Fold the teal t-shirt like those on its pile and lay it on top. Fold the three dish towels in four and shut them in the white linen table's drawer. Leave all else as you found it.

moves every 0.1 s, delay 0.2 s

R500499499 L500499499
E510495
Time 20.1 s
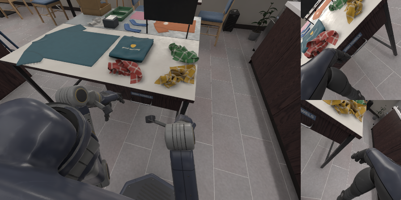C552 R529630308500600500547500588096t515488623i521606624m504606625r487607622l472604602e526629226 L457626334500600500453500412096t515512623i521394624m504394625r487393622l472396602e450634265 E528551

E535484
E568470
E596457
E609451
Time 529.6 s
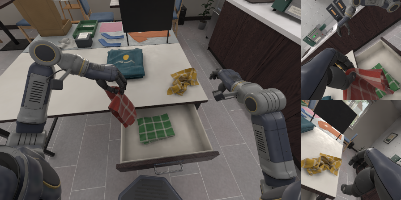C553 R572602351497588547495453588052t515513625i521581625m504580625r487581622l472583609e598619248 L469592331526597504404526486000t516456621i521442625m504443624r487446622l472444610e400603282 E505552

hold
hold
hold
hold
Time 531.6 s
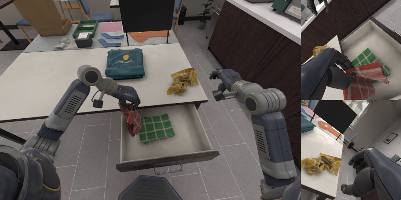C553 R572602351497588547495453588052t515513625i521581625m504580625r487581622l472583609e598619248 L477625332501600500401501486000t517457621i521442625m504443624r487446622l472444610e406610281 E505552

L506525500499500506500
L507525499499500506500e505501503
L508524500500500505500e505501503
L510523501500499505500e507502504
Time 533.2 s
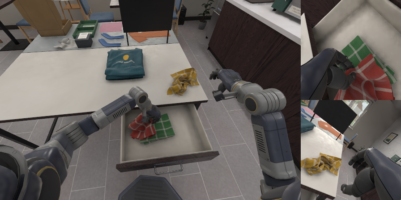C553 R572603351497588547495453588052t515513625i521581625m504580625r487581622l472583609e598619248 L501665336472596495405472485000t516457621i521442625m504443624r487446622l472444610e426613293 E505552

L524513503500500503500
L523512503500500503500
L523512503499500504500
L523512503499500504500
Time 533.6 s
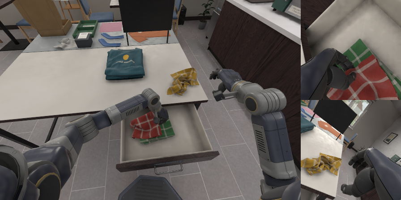C553 R572602351497588547495453588052t515513625i521581625m504580625r487581622l472583609e598619248 L510670338467594495407467485000t516456621i521442625m504443624r487446622l472444610e436610299 E505552

L523511503500500503500
L519509503500500503500
L513506502500500502500
L507502500
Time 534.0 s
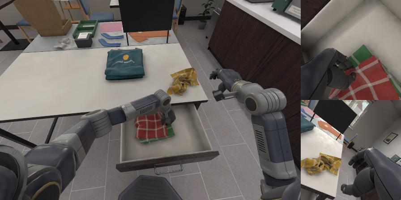C553 R572602351497588547495453588052t515513625i521581625m504580625r487581622l472583609e598619248 L520676340462592493409461486000t516456621i521442625m504443624r487446622l472444610e449607304 E505552

hold
hold
hold
hold
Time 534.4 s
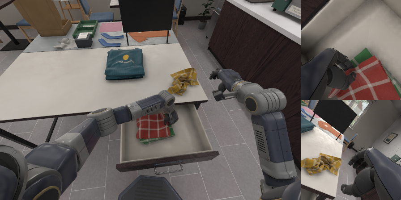C553 R572602351497588547495453588052t515513625i521581625m504580625r487581622l472583609e598619248 L524678340460591493410459486000t516456621i521442625m504443624r487446622l472444610e455606304 E505552

hold
hold
L498499499
hold
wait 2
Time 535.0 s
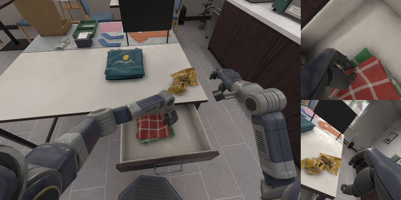C553 R572602351497588547495453588052t515513625i521581625m504580625r487581622l472583609e598619248 L524678340460591493410460486000t516456621i521442625m504443624r487446622l472444610e455606304 E505552

hold
L501500500500499501500
L504501500500499502500
L508501500500499503500
L511501500500499504500
L512502500499499505500
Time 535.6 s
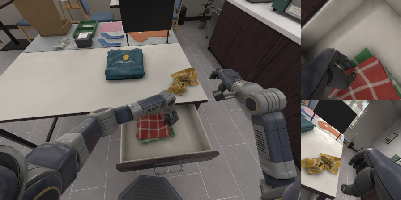C553 R572602351497588547495453588052t515513625i521581625m504580625r487581622l472583609e598619248 L524678341459591493411458485000t516456621i521442625m504443624r487446622l472444610e457605305 E505552

L511502500499499504500
L509501500500499503500
L506500499500499502500
hold
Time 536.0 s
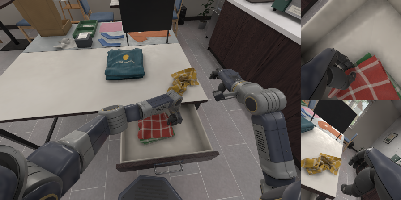C553 R572602351497588547495453588052t515513625i521581625m504580625r487581622l472583609e597619248 L529679341453588491414452484000t516456621i521442625m504443624r487446622l472444610e467602305 E505552

hold
hold
hold
hold
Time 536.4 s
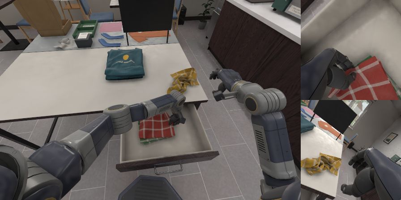C553 R572602351497588547495453588052t515513625i521581625m504580625r487581622l472583609e597619248 L531679341451587490415450483000t516456621i521442625m504443624r487446622l472444610e470600305 E505552

L499499499t501489496i499509497
L499498499501500498500t500491497m500503499
Lt500496498i500506498m500502499r500499500l500498500
L500498499500500498500t499505501i501500499m500497500r500494500l500494500
L500497499500500498500t499514503i501494501m500493501r501491500l500489500
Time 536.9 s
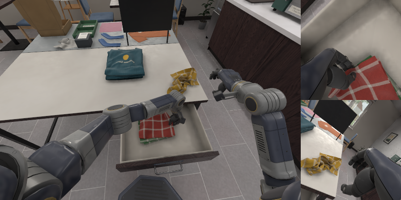C553 R572602351497588547495453588052t515513625i521581625m504580625r487581622l472583609e597619248 L531679341452587491414451483000t516456622i520442625m504443625r487446622l472444610e469601305 E505552

L500497499500500498500i500494501m500495501l500493500
L500498500501500498500t499515502i500490501m500491501r500490500l500491500
L501498500501500498500t500505500i500497500m500497500r500496500l500497500
L501497499500500498500t500508500i500492500m500492500r500491500l500492500
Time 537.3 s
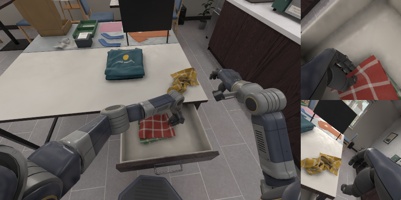C553 R572602351497588547495453588052t515513625i521581625m504580625r487581622l472583609e597619248 L531678341454589491413453483015t515467624i521438625m504437625r488438622l472435610e467601305 E505552

L502497499500500497500t500502500i500498500m500498500r500497500l500497500
L502497499501500496500t500507500i500493500m500493500r500492500l500492499
L503497500501500495500t500503500i500498500m500498500r500498500l501497499
L508498500501500494500t500506500i500494500m500494500r500494500l501494500
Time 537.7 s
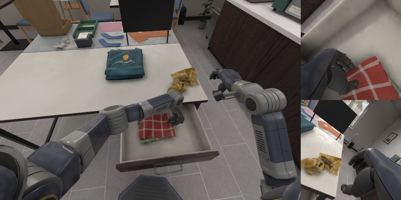C553 R572602351497588547495453588052t515513625i521581625m504580625r487581622l472583609e597619248 L533678341458590491412457483031t515476624i521430626m504430626r488430622l472428610e466602305 E505552

L512498500502500493500t500503500i500497500m500498500r500498500l500498500
L516497500502500492500t500505500i500495500m500495500r500496500l500496500
L517496501501500492500t500503500e504498500
L510498500501500495500r500498500
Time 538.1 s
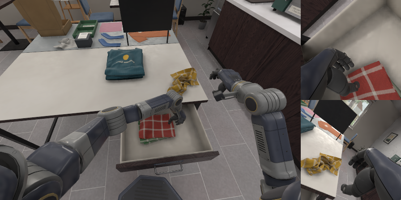C553 R572602351497588547495453588052t515513625i521581625m504580625r487581622l472583609e598619248 L536677342464593493409464482040t515480624i521426626m504426626r488425622l473423609e465603304 E505552

hold
L499499499
L499499499
L499497499t500501500i500499500r500499500l500499500
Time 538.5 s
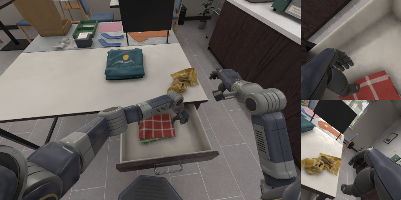C553 R572602351497588547495453588052t515513625i521581625m504580625r487581622l472583609e597619248 L542677342473596495406472481047t515484624i521422626m504422626r488422622l473420609e465603304 E505552

L499489498500500498500
L498477497501500495500t500502500i500498500m500498500r500497500l500498500
L496466496502500492500r500498500l500498500
L495459495502499490500t500502500r500498500
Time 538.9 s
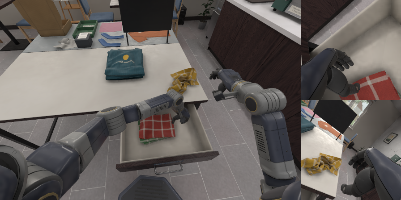C553 R572602351497588547495453588052t515513625i521581625m504580625r487581622l472583609e597619248 L542673342475597495405474481048t515485624i521422626m504422626r488421622l473419609e464603304 E505552

L491460494502497491500e471504500
L486463494502494492500e470504498
L477466492502492493500
L468469491502491493500
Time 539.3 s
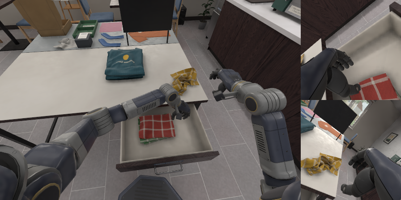C553 R572602351497588547495453588052t515513625i521581625m504580625r487581622l472583609e598619248 L540656340488599498403488477051t515486624i521420626m504420626r488419622l472418609e451606305 E505552

L460471491502491493500
L456472490502491493500
L455474491502491493500
L455476492502491494500e469513469
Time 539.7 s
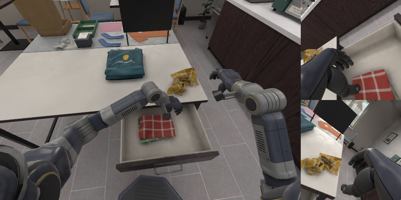C553 R572602351497588547495453588052t515513625i521581625m504580625r487581622l472583609e598619248 L528645337499600501406499466051t515487624i521420626m504420626r488419622l472417609e435612298 E505552

L457478493502491495500
L459480493503490495500
L459481494503489495500
L459481494504489496500
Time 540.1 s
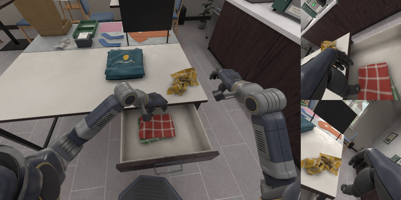C553 R572602351497588547495453588052t515513625i521581625m504580625r487581622l472583609e598619248 L507632334510599506414511451051t515487624i521420626m504420626r488419622l472417609e422618283 E505552

L458481494504489496500
L458482495504488496500e497509465
L457484496504488496500
L456485496503489496500
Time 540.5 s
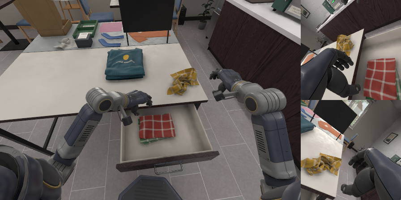C553 R572602351497588547495453588052t515513625i521581625m504580625r487581622l472583609e598619248 L489624332516598515425521437051t515487624i521420626m504420626r488419622l472417609e418625266 E505552

L456486496503489496500
L457488496504489496500
L464491497503491497500
L474494498502494498500
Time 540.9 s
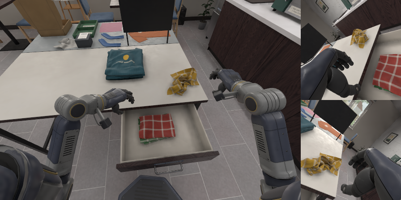C553 R572602352497588547495453588052t515513625i521581625m504580625r487581622l472583609e598619248 L470617331519595524439530427051t515487624i521420626m504420626r488419622l472417609e422629251 E505552

L486497499501497499500
hold
hold
hold
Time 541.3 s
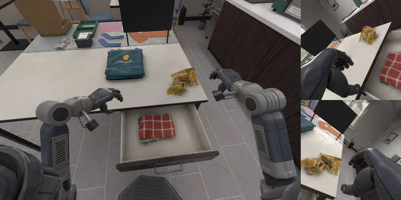C553 R572602352497588547495453588052t515513625i521581625m504580625r487581622l472583609e598619248 L460615330520594528446534423051t515487624i521420626m504420626r488419622l472417609e427631245 E505552

hold
hold
L500500499
hold
L500500499
L500500499
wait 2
B502495503
B505485508
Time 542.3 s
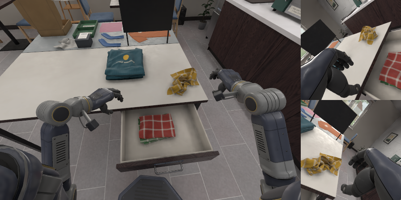C553 R572602352497588547495453588052t515513625i521581625m504580625r487581622l472583609e598619248 L461615330519594528446534423051t515487624i521420626m504420626r488419622l472417609e427631245 E505552

B508474513
B511464518
B515456523
B517449527
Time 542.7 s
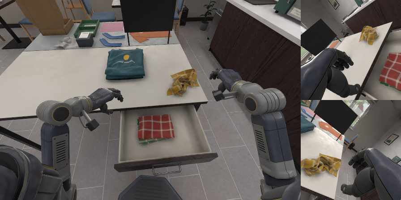C553 R573602352498588547495453588052t515513625i521581625m504580625r487581622l472583609e600619249 L461615331520594528446534423051t515487624i521420626m504420626r488419622l472417609e429631245 E505552

B519444530
B520441532
B521439532
B521439532
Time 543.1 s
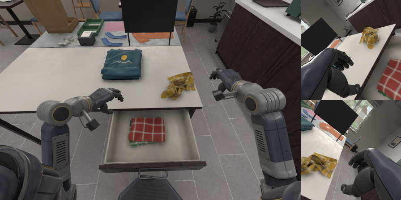C553 R572602352497588547495453588052t515513625i521581625m504580625r487581622l472583609e598619249 L461615331520594528446534423051t515487624i521420626m504420626r488419622l472417609e427631245 E505552

B521440532
B520444530
B517449527
B515456523
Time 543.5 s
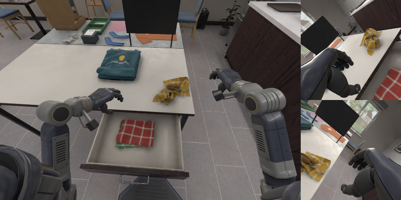C553 R572602352497588547495453588052t515513625i521581625m504580625r487581622l472583609e601619251 L461615330519594528446534423051t515487624i521420626m504420626r488419622l472417609e430631245 E505552

B512464519
B509473514
B505483509
hold
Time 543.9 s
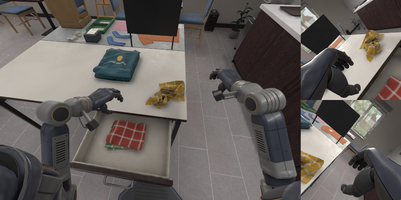C553 R571603352497588547495453588052t515513625i521581625m504580625r487581622l472583609e598619249 L460615330519594528446534423051t515487624i521420626m504420626r488419622l472417609e428631244 E505552

hold
hold
hold
hold
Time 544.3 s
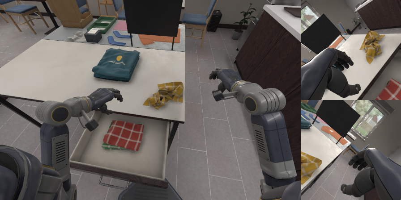C553 R571602351497588547495453588052t515513625i521581625m504580625r487581622l472583609e597619248 L460615330519594528446534423051t515487624i521420626m504420626r488419622l472417609e426631244 E505552

hold
hold
hold
hold
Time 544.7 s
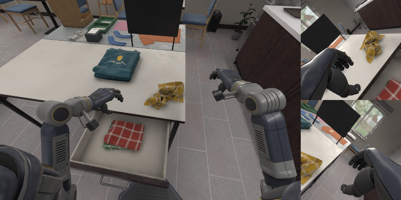C553 R572603352497588547495453588052t515513625i521581625m504580625r487581622l472583609e598619248 L461615330519594528446534423051t515487624i521420626m504420626r488419622l472417609e427631245 E505552

L508500503501501499500
L519500508t500499500r500501500l500501500
L530501512502501499500
L537502515503502498500t501498500i500501500m500501500
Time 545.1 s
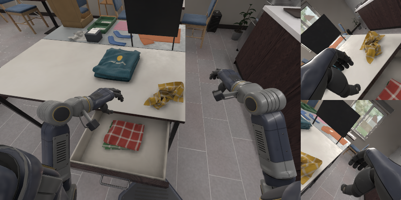C553 R572602352497588547495453588052t515513625i521581625m504580625r487581622l472583609e598619248 L461615331520594528446534423051t515487624i521420626m504420626r488419622l472417609e427631245 E505552

L540503517503503497500t500499500r500501500
L539504517504502497500r500501500l500501500
L538505517504502497500i500501500m500501500r500501500
L538506516503502497500t500499500r500501500l500501500
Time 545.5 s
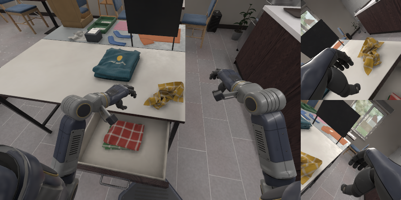C553 R572602352497588547495453588052t515513625i521581625m504580625r487581622l472583609e598619248 L477616338523592530444538426050t515485624i521421626m504421626r488420622l472418609e425630252 E505552

L537506517503502498500t500495499i500503499m500502499r500501500
L537507517504502498500t500498500i500502500m500502500r500502500l500501500e500494525
L537509517504502497500t500496500i500503500m500502500
L536511517503501497500t500501500i500500501m500500501l500501500
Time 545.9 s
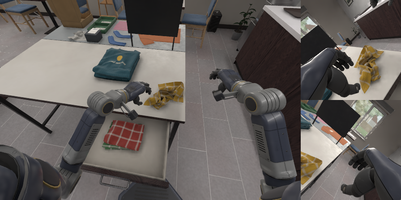C553 R572602352497588547495453588052t515513625i521581625m504580625r487581622l472583609e598619248 L495619346527590533443543430047t515484624i521422625m504422625r488421622l472419609e425628262 E505552

L535513517503501497500t500501500m500501500l500501500
L535515517503501497500t500501500i499500500r500501500l500502500
L534518517503501498500i500501499l500501500
L533520517503501498500i500502499r500502500l500501500
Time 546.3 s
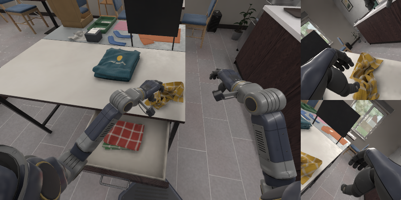C553 R572602351497588547495453588052t515513625i521581625m504580625r487581622l472583609e598619248 L511624354531588536443548433044t515482624i521424626m504423626r488423622l472420609e427626272 E505552

L533522517503502497500t500499500i500501500m500501500r500501500l500501500
L532523516i500499500r500501500
L525520513502501498500t500495500i500502500m500502500
L517514509t500499500i500501500m500501500
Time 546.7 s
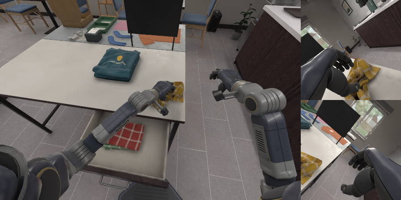C553 R572602351497588547495453588052t515513625i521581625m504580625r487581622l472583609e598619248 L527632362535585539443552437043t515482624i521425625m504424625r488424622l472422609e434624280 E505552

L507507505
Li500499500
hold
hold
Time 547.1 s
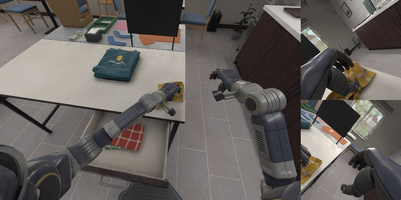C553 R572602351497588547495453588052t515513625i521581625m504580625r487581622l472583609e597619248 L535639366537584539443554438040t515480624i521426625m504426625r488424622l472422609e439623284 E505552

hold
hold
L499499500
hold
hold
L499499499
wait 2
L499502499
L499505500
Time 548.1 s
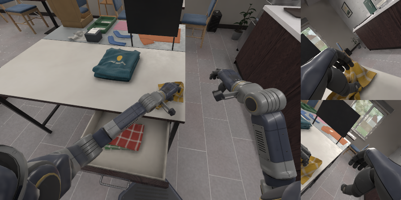C553 R572602351497588547495453588052t515513625i521581625m504580625r487581622l472583609e598619248 L535639366537584540443554438041t515481624i521425625m504426625r488424622l472422609e439623284 E505552

L499509501
L500511500
L500512500
L500512501
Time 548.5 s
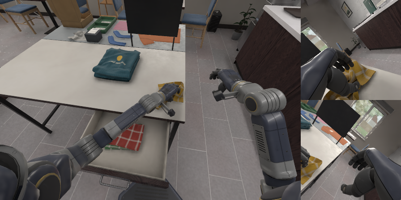C553 R572602351497588547495453588052t515513625i521581625m504580625r487581622l472583609e598619248 L535642367537584540443554438041t515481624i521425625m504426625r488424622l472422609e439623283 E505552

L499513501
L499512501
L500509500
L500506500
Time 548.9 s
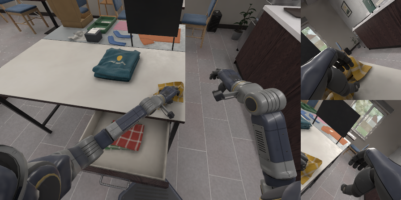C553 R572602351497588547495453588052t515513625i521581625m504580625r487581622l472583609e598619248 L535648367537584540443554438041t515481624i521425625m504426625r488424622l472422609e440624283 E505552

hold
L499500499
hold
hold
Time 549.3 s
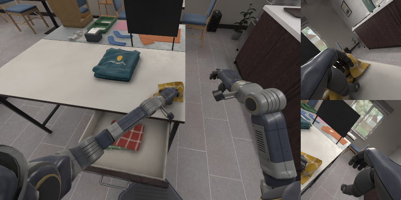C553 R572602351497588547495453588052t515513625i521581625m504580625r487581622l472583609e598619248 L535650368537584540443554438041t515481624i521425625m504426625r488424622l472422609e440624282 E505552

L502500503r500502500l500502500
L505500506t501495500i500502500m500502500r500506500l500506500
L505500507t501489498i500506499m500503499
L505500506t501487498i500507499m500504499r500504500l500504500
L504500506t501483496i500509499m500506499r500503500l500503500
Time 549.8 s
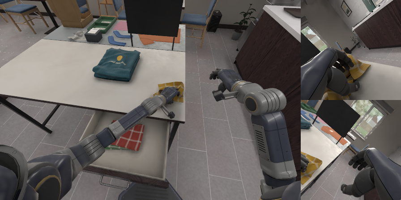C553 R572602351497588547495453588052t515513625i521581625m504580625r487581622l472583609e598619248 L537651370537584540443554438037t515479624i521426625m504426625r488428622l472426609e442623284 E505552

L504500504t499503501i500499501m500500501
L503499503t500498500i500502500m500502500r500504500l500504500
L503499503t500493498i500506499m500504499r500504500l500504500
L503499502t501488497
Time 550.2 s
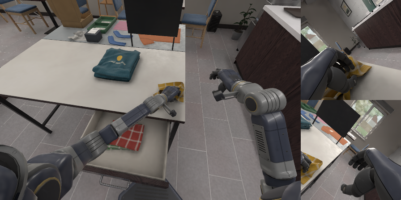C553 R572602351497588547495453588052t515513625i521581625m504580625r487581622l472583609e598619248 L539651372537584540443554438021t516468622i521432625m504430625r488432622l472430609e444622287 E505552

L502499501t501489497i500507499m500505499r500503500l501503500
L502498501t501493498i500505499m500504500r500503500l501503500
L502498501t500494499i500504499m500504500r500503500l500503500
L501498500t500496499i500504499m500504500r500503500l500503500
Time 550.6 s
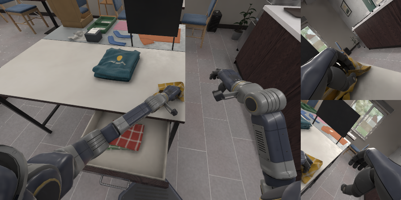C553 R572602351497588547495453588052t515513625i521581625m504580625r487581622l472583609e598619248 L540651373537584540443554438004t517457620i521440623m504436624r488436622l472434609e445621288 E505552

L500497499t500495499i500505499r500503500l500503500
L499496499t500495498m500503499r500503500l500503500
L499495499t500494498i499506499r500503500l500503500
L499494499t500493497i499507498m500503499
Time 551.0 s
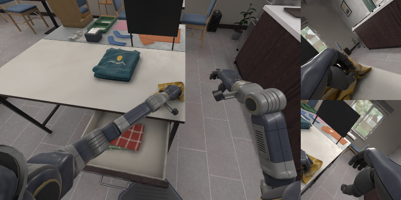C553 R572602351497588547495453588052t515513625i521581625m504580625r487581622l472583609e598619248 L541650374537584540443554438000t517455620i521441624m504440624r488440622l472438609e446621289 E505552

L499495499t501492497m500502500r500502500l500502500
L499497499t501493498
Lt501494498
Lt500497499i500506498r500501500l500501500
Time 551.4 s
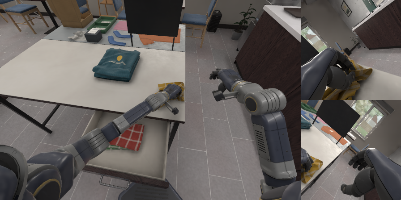C553 R572602351497588547495453588052t515513625i521581625m504580625r487581622l472583609e598619248 L541648374537584540443554438000t516454620i521441624m504443623r488443622l472441609e445620289 E505552

Lt500500501i500505499m500500501r500502500l500502500
L500498499t500501501i500504499r500501500l500501500
L500496501501500499500t500504502i500502500m500499501r500499500l500499500
L501493502502501498500t500509502i500497500m500496501r500494500l500494500
L501493502t499514502i500493501m500493501r500491500l500492500
L501494502501500499500t499511502i500495501m500496501r500494500
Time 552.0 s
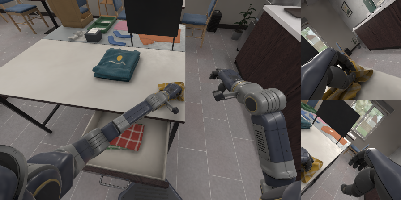C553 R572602351497588547495453588052t515513625i521581625m504580625r487581622l472583609e598619248 L541647374538583540444555439000t516457622i521442625m504442624r488444622l472442609e446620289 E505552

L502496502502500499500t500510501i500493501m500494500r500493500l500492500
L503497502502501498500t500505500i500497500m500497500r500496500l500496500
L503497502t500506500i500495500m500495500r500494500l500495500
L502498501502501499500t500503500i500498500r500497500
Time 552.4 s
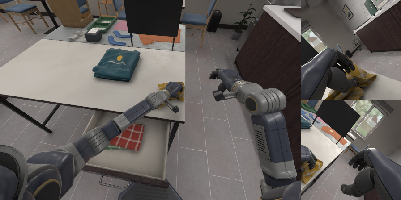C553 R572602351497588547495453588052t515513625i521581625m504580625r487581622l472583609e598619248 L542645375539582542444557440019t515470624i521436626m504436625r488436622l472434609e446620290 E505552

L503500501502501498500t500503500i500497500m500497500r500497500l500497500
L503502501502501498500t500502500m500498500
L504502501502501498500
L504504500502501498500
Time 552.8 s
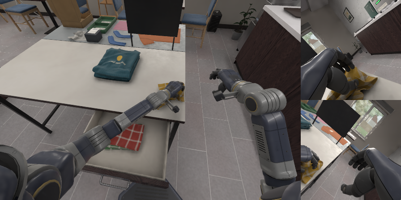C553 R572602351497588547495453588052t515513625i521581625m504580625r487581622l472583609e598619248 L544645377542580543445560443029t515475624i521431625m504431625r488430622l472429609e447619291 E505552

hold
L500501499
hold
hold
